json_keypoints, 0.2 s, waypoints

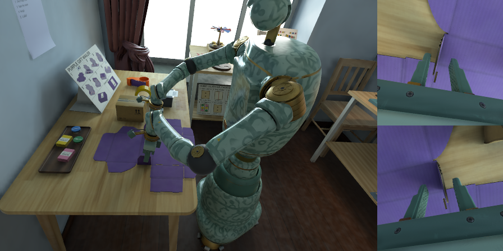R 514 -112 801, 18 0 -98, 0 -100 0, 44. L 512 115 802, 18 -1 -98, 0 -100 1, 33. Base. Camera 429 785 1516, -10 -78 -61, -99 5 11
{"right": {"points": [492.9, -112.7, 919.2, 514.3, -80.3, 801.3, 514.2, -144.0, 800.9]}, "left": {"points": [490.3, 116.2, 920.5, 511.7, 88.9, 802.6, 511.7, 141.9, 802.3]}, "base": [0.0, 0.0, 0.000]}

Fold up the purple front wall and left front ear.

{"right": {"points": [458.9, -110.6, 913.7, 477.2, -75.8, 795.1, 477.1, -145.0, 795.0]}, "left": {"points": [451.6, 117.0, 928.5, 473.2, 89.1, 810.8, 479.7, 141.7, 811.5]}, "base": [0.2, 0.0, 0.000]}
